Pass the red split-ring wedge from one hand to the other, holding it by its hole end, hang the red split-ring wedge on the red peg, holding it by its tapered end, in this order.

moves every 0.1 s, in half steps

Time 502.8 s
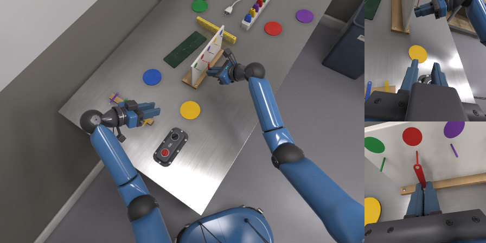C568 R519720395435561544556500583006e579695292 L468695339575551541561471426028e461696251

R492500506
R490500507
R488500508
R488502508
R490500507
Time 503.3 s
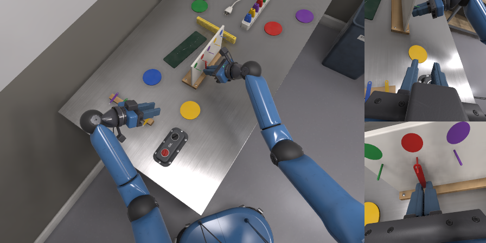C568 R516720397435561544556500583006e578692294 L468695339575551541561471426028e461696251

R492500506
R495500503
hold
hold
R500498500500500500522
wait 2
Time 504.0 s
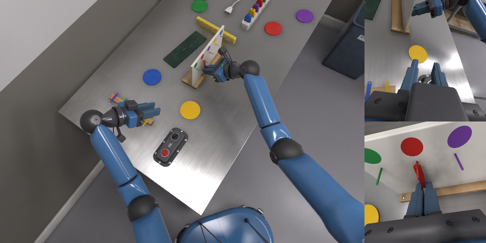C568 R515720397435561544556500583006e577690295 L468695339575551541561471426028e461696251

R501500497
hold
hold
R502498499
R510496493501500502500
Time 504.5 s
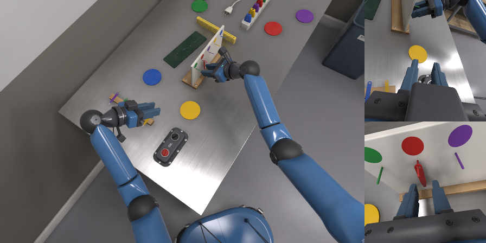C568 R515720397435561544556500583028e577691295 L468695339575551541561471426028e461696251

R521490485502500503500
R536478475505500507500
R548462467506500508500
R549452466506500508500
R544448469506500508500
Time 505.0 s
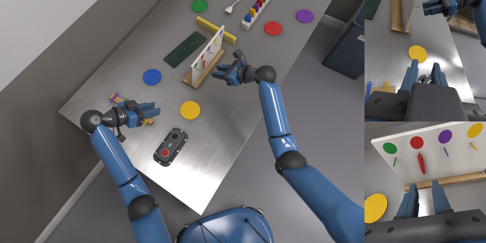C568 R526711389431555548557500582028e583701287 L468695339575551541560471426028e461696251

R531458478
R518472488501498504500
R508486494
R503496498500500500500
hold
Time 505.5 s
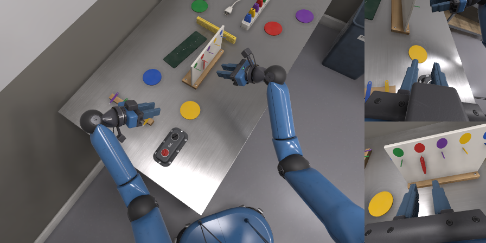C568 R530706387430553548556500583028e586703285 L468695339575551541561471426028e461696251

hold
R500500500
hold
hold
hold
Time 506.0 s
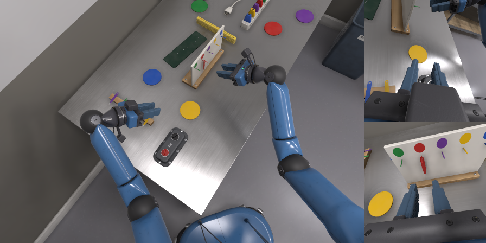C568 R530706387430553548556500583028e586703285 L468695339575551541561471426028e461696251

hold
hold
hold
hold
hold
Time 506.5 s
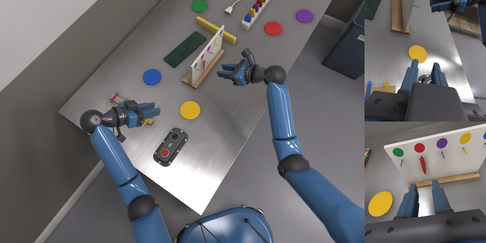C568 R530706387430553548556500583028e586703285 L468695339575551541561471426028e461696251

done
